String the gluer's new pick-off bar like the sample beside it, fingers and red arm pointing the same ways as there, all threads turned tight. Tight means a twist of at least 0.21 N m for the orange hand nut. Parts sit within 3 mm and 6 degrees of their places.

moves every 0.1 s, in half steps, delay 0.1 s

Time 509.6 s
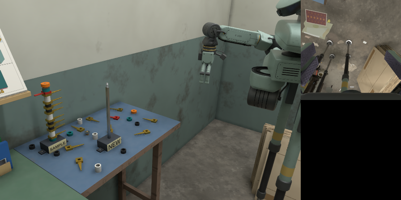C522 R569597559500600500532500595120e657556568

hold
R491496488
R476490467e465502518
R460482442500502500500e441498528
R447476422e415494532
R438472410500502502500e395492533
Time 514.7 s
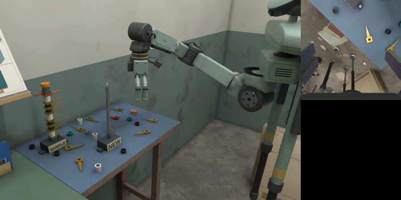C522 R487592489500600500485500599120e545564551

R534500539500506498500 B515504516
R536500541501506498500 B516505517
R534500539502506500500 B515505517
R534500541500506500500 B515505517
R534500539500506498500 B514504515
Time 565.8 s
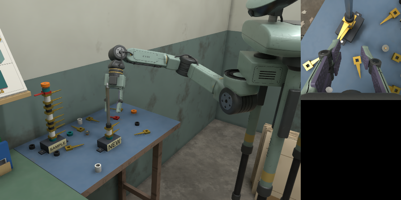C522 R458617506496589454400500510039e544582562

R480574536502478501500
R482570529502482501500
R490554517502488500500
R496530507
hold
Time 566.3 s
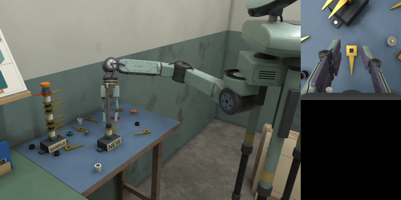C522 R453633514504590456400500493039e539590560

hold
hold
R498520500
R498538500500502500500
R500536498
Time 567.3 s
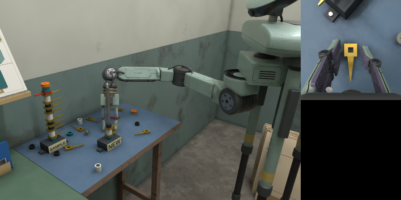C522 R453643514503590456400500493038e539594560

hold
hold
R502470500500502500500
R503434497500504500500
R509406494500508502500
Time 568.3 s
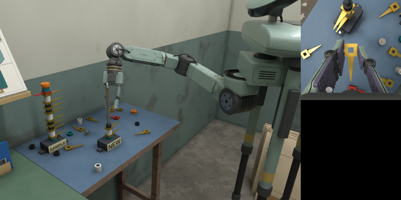C522 R457611511496590457400499507025e543578561

R512392473498526500500
R511390467500528500500
R508396457500530500500
R502402448500534500500
R496416439500536500500e497444470
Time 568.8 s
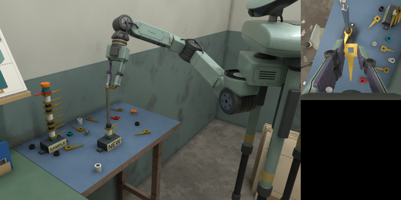C522 R460581502486590459405500532025e547559557

R491438436498534500500e480472474
R488464441498526500500e479484480
R488490456498520500500e486486485
R492514473500512500500
R497528486500506500500
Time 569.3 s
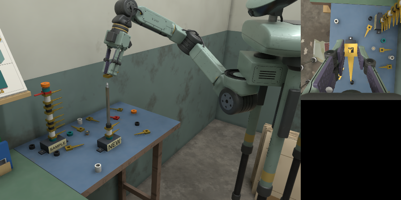C522 R458567487475590464418500557025e544550551

R499520494
hold
hold
R500502500
R500504500
R502506501
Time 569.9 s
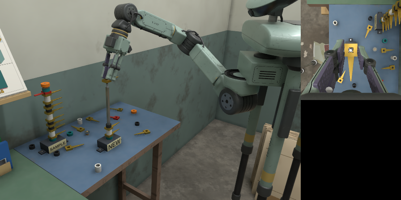C522 R457571485474590465419500559025e544550551

R502510501
R500512500
R500510500
R500510500
R500510500
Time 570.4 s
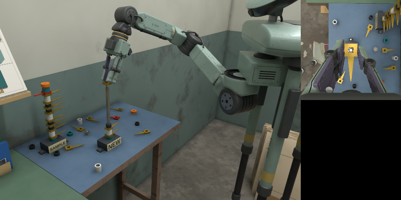C522 R458574485474590465419500559025e544551552

R500512500
R500510500
R500508500
R500506500
R500506500
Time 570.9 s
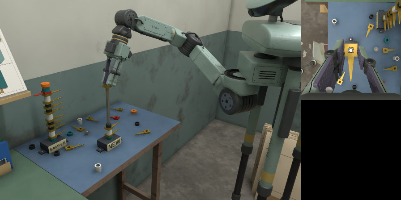C522 R457577485474590465419500559025e545553553

R500506500
hold
R502502500
hold
R500500500
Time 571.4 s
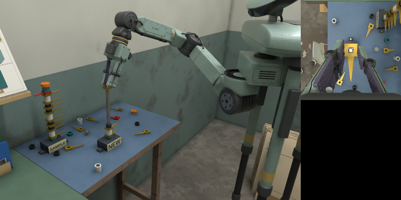C522 R458578485474590465419500559025e545553553

hold
R500522500
R500556500
R500592500
R500620500e502558528
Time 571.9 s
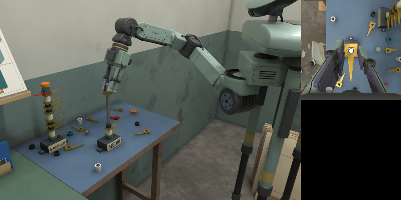C522 R457586485474590465419500559025e545555554

R500628500
R500612500
R502586500
R500548500500500500514
R500522500
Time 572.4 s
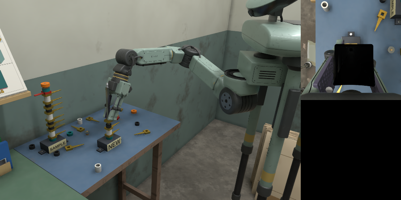C522 R458615485474590465419500559025e546569560

R500508500
hold
hold
hold
R519488526
R537478553500498500500
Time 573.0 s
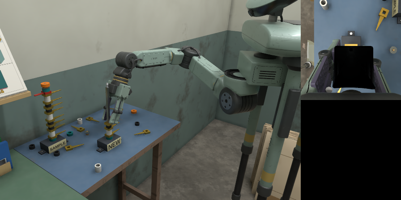C522 R457617485474590465419500559039e546570560

R549482569498494500500
R552498572498488500500e569534533
R551514578499480502500
R553528588498474500500
R549538593496466501500
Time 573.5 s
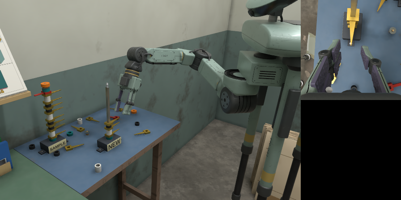C522 R470615503476589462414499552039e563576569

R543546595496458501500
R541554589498456500500
R539556577498462499500
R527554553498472499500
R515546529500484500500
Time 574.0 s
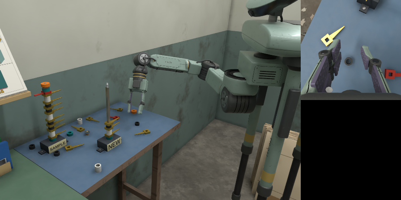C522 R482628527491587452402500519039e576591572

R507526513502494500500
R501508504
hold
hold
R498522499e496516499
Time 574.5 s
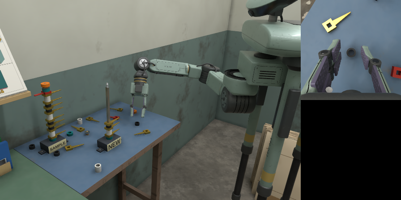C522 R484634532494587452401500511039e576595572

R498540499e498528499
R498538499
R500526500
R502516500
R500508500500500500474
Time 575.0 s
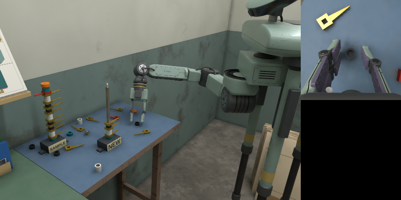C522 R484642531495587452401500511039e576599572

R500504500
R500504500
hold
hold
hold
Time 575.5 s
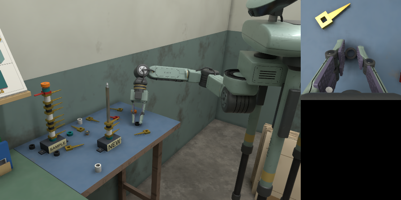C522 R484643531495587452401500511022e577600572

R497468495
R493432489
R486406477
R479394464500500500500
R475392455500502500500
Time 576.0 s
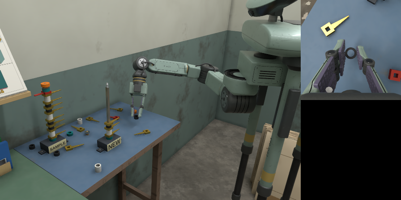C522 R483630529494587452401500511022e574593572

R474394449
R471396445500502500500e451444483
R468396444500504500500
R469400446498506500500
R468398442498506500500
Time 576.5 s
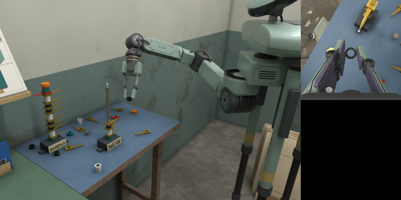C522 R475601515494588453401500514022e561576568

R465400436498506500500
R462408435500508500500
R457418430500508500500
R454432427500506502500
R458456434499506502500
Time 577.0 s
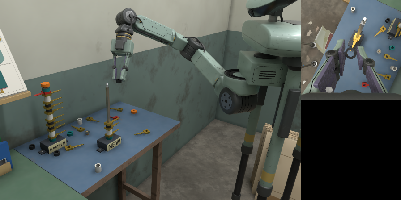C522 R465575497491588453402501520022e547558557

R465480449
R476504467
R488520482500502500500
R494518493
hold
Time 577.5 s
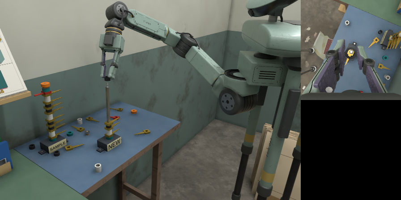C522 R457570484489588453403500523022e538553549

hold
hold
hold
R500504500
R500510502e497512505
R500512502
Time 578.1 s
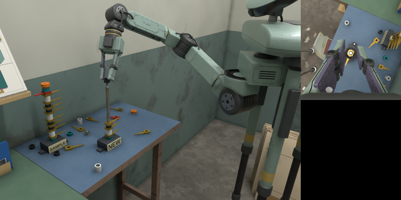C522 R457572484489588453403500523022e538554549

R500512500
R500510500
R500510500
R500512500
R500512500
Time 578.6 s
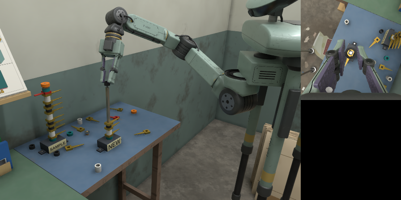C522 R457575484489588453403500523022e538556550

R500510500
R500508500
R500506500
R500506500
R500506502
